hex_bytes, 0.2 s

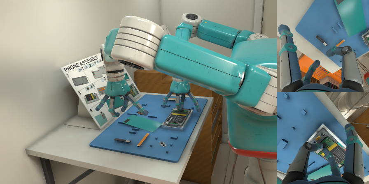R 143 432 970, 0 100 0, -45 0 -89, 3, tips 0 -9 121, 76 0 122, 0 8 121, -75 0 122. L -94 355 787, 1 100 0, 42 0 91, 26, tips 0 20 111, 94 0 110, 0 -20 111, -96 0 109. Base. Camera 480, -3 33 94, 100 9 0

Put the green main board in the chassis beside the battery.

80380381A8008047B9FFF800800800800800800800800800800800800800800800800800800CB2800800800800800800800800800800800800800800800
